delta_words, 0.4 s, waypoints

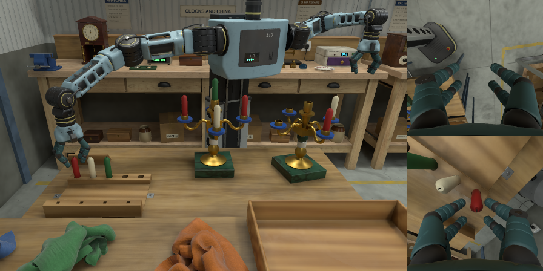R -443 490 866, 0 100 0, -81 0 -59, 31, tips 18 -23 131, 19 24 131, -19 24 131, -19 -24 131. L 715 262 1291, 0 100 0, 99 0 -14, 52, tips 19 34 131, 19 -34 131, -19 -34 131, -19 34 131. Base. Camera 574, 0 42 91, 100 -1 0

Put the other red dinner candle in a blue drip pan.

R down 7 tipaway 0 close 1t500503500i500498500m500498500r500503500 L right 0 ccw 1 close 1t500500500i500500500m500500500r500501500 B500500500
